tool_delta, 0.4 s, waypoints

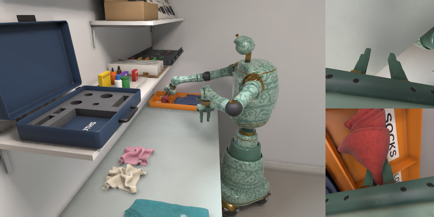R 26 746 2074, -47 88 9, -85 -48 20, 12. L 294 681 1436, 1 100 0, 95 -1 30, 41. Base. Camera 1606, 0 38 92, 100 0 0

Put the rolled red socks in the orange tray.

R500490503502500500496 L500500500 B500500500
